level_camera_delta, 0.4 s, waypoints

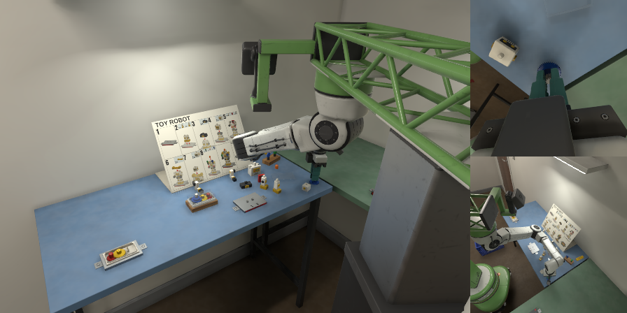R 350 704 1142, 0 100 0, -8 0 100, 10. Base. Camera 733, 0 47 88, 100 -1 0

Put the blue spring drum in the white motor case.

R489441496500500500491 B500500500
